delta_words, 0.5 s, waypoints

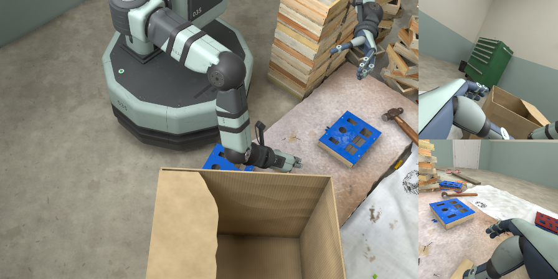R 262 1130 714, 23 79 57, 92 1 -39, 71, tips 13 -3 105, 19 81 105, 5 81 105, -8 34 55. L 374 795 802, -83 17 -54, -52 13 84, 81, tips 13 10 103, 18 -89 104, 3 -89 105, -11 -90 102. Camera 1307, 2 82 57, 100 -2 0

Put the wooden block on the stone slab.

R left 4 up 19 near 10 tipaway 0 close 1t500500500i500500500m500500500r500500500 L right 0 tipaway 0
